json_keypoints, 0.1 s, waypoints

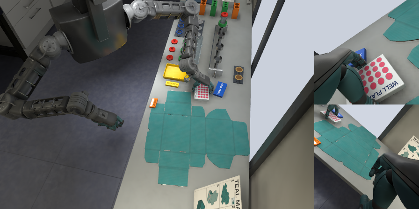R 466 -190 188, -1 -1 -100, 64 76 -1, 30, tips 16 16 107, 16 78 108, 6 44 74, -10 40 66. L 465 404 18, 0 -1 -100, -67 -74 0, 83, tips 15 1 124, 24 -96 125, 6 -97 125, -11 -43 55. Base. Camera 1084 -335 1178, -49 32 -81, 58 82 -2
{"right": {"points": [466.7, -189.0, 307.7, 449.9, -209.0, 187.9, 482.1, -170.6, 187.5], "thumb": [15.7, 15.9, 106.9], "index": [16.0, 78.2, 107.9], "middle": [6.1, 43.7, 74.1], "ring": [-10.1, 40.3, 66.3]}, "left": {"points": [464.5, 404.5, 138.4, 430.4, 365.8, 18.5, 499.4, 441.9, 18.3], "thumb": [14.7, 1.3, 123.9], "index": [23.7, -96.3, 125.1], "middle": [5.8, -96.5, 125.2], "ring": [-10.7, -42.9, 55.4]}, "base": [0.0, 0.0, 0.000]}

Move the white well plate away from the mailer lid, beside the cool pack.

{"right": {"points": [466.9, -189.5, 308.1, 450.1, -209.3, 188.3, 482.0, -170.7, 188.0], "thumb": [15.7, 15.8, 107.7], "index": [15.4, 78.2, 107.6], "middle": [6.1, 43.7, 73.6], "ring": [-10.2, 40.0, 66.5]}, "left": {"points": [464.4, 403.8, 139.3, 427.8, 363.0, 19.3, 501.8, 444.1, 19.4], "thumb": [14.7, 6.3, 123.9], "index": [23.5, -98.7, 125.3], "middle": [5.8, -101.5, 125.2], "ring": [-10.2, -42.6, 55.7]}, "base": [0.2, -0.3, 0.000]}
